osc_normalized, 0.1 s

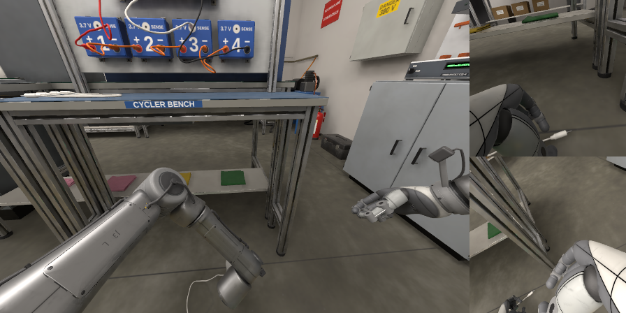R 415 -344 495, 5 82 -58, 77 -40 -50, 10, tips 17 32 122, 18 70 124, 7 47 80, -11 44 72. L 514 -83 97, 12 -38 -92, -95 -30 1, 11, tips 17 -32 122, 18 -70 124, 6 -47 80, -11 -44 71. Base. Camera 144 -9 805, 90 -7 -44, -8 -100 0

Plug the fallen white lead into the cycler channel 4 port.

[0.000, 0.000, 0.000, 0.000, 0.000, 0.000, 0.80, 0.000, 0.000, 0.000, 0.000, 0.000, 0.000, 0.000, 0.000, 0.000, 0.000, 0.000, 0.000, 0.078, 0.016, -0.090, -0.003, -0.002, -0.007, 0.80, 0.000, 0.000, 0.000, 0.000, 0.000, 0.000, 0.000, 0.000, 0.000, 0.000, 0.000, 0.000, 0.000, 0.000, 0.000]
